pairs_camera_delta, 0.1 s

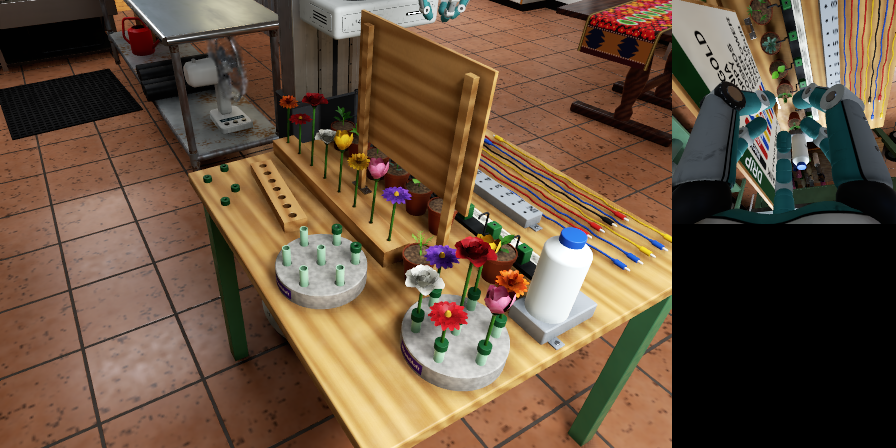R 223 -457 1079, -2 79 61, 77 40 -50, 39, tips 0 -28 146, 27 -8 147, 16 22 147, -17 22 147, -26 -9 147. Base. Camera 1578, 1 -79 -61

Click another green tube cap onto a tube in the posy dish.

position x=+27 y=+10 z=+50 rotation rx=+0.3 ry=+0.2 rz=-0.3 grip=-1 thumb thumb_x=+0 thumb_y=+0 thumb_z=+0 index index_x=+0 index_y=+0 index_z=+0 middle middle_x=+0 middle_y=+0 middle_z=+0 ring ring_x=+0 ring_y=+0 ring_z=+0 little little_x=+0 little_y=+0 little_z=+0 | base forward=+0 left=+0 turn_left=+0.0
